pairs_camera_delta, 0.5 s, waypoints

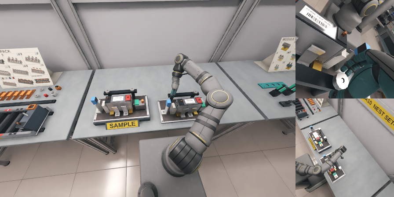R 174 -34 676, -3 62 78, -35 73 -59, 40, tips 13 13 104, 18 66 105, 4 65 105. Base. Head -6 53. Camera 634, 0 -61 -80

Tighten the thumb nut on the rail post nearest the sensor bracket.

position x=+0 y=-1 z=+0 rotation rx=+0.2 ry=+0.2 rz=-0.2 grip=-11 thumb thumb_x=+0 thumb_y=+5 thumb_z=+0 index index_x=+0 index_y=-5 index_z=+0 middle middle_x=+0 middle_y=-7 middle_z=+0 | base forward=+0 left=+0 turn_left=+0.0
